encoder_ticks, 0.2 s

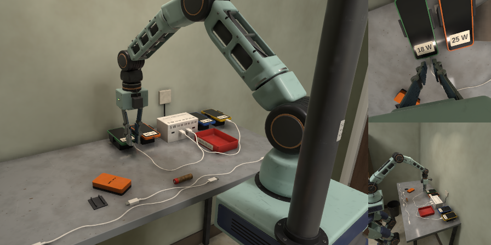R joints -7 43 -1 83 1 53 12, 603 66 867, 1 0 -100, -10 -100 0, 20. Torso joints 312. Base. Camera -269 574 1316, 71 -61 -36, -64 -77 3
1969,2539,2040,2994,2057,2654,2179,20,312,0,0,2048

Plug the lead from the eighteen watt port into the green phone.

1956,2500,2022,3022,2070,2665,2241,34,312,0,0,2048
